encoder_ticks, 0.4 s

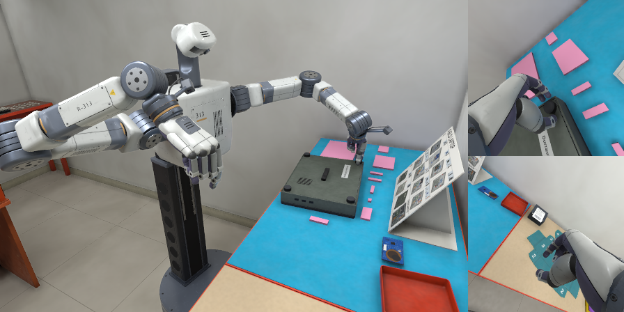R joints 149 78 -118 117 96 -79 29, 460 -340 337, 0 0 -100, 98 18 0, 15, tips 15 25 125, 15 68 125, 6 43 74, -10 41 66, -22 39 60. L joints 101 64 -116 95 68 -100 137, 495 497 70, 0 0 -100, 27 -96 0, 36, tips 15 -21 124, 23 -72 125, 7 -72 125, -10 -40 66, -21 -39 59. Torso joints 636. Base. Camera 867 -689 628, -61 67 -41, 75 66 -5
3738,2931,710,3378,3144,1152,2379,15,15,25,125,15,68,125,6,43,74,-10,41,66,-22,39,60,3195,2781,723,3129,2820,914,3603,36,15,-21,124,23,-72,125,7,-72,125,-10,-40,66,-21,-39,59,636,0,0,2048

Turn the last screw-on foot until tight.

3738,2931,710,3378,3144,1153,2379,15,15,26,125,15,68,125,6,43,75,-10,41,66,-21,39,60,3194,2784,722,3131,2814,918,3594,22,15,-27,124,23,-63,125,7,-65,125,-10,-40,66,-21,-39,59,636,0,0,2048
